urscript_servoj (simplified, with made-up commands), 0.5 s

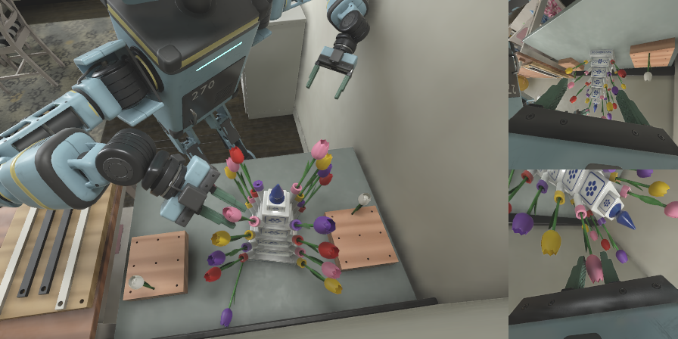R joints 137 79 -97 127 -99 53 -118, 507 -288 413, 70 35 -62, -7 90 43, 27. L joints 103 88 -84 131 129 -47 -56, 372 228 307, 14 -81 -57, 99 17 1, 90. Torso joints 433. Base. Camera 666 -377 853, -39 36 -85, 72 69 -3
right: servoj([2.3926, 1.3701, -1.6843, 2.2204, -1.7192, 0.9286, -2.0617])
right: rq_move(193)
left: servoj([1.8033, 1.5328, -1.4591, 2.2842, 2.2558, -0.8202, -0.9741])
left: rq_move(47)
set_torso([0.433])
set_base([0.000, 0.000, 0.0000])

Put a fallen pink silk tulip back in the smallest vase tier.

right: servoj([2.3935, 1.3732, -1.6805, 2.2240, -1.7239, 0.9305, -2.0634])
right: rq_move(140)
